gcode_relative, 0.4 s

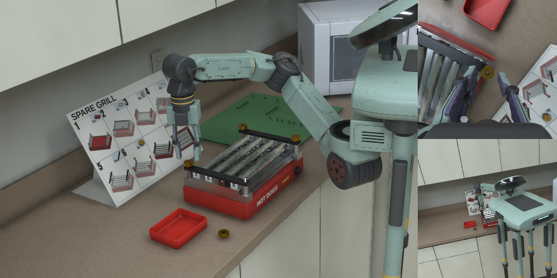R 668 87 156, 0 0 -100, 98 20 0, 40. Base. Camera 32 1466 894, 35 -84 -42, -93 -35 -7

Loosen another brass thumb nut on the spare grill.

G91 G1 X0.5 Y1.4 Z-10.3
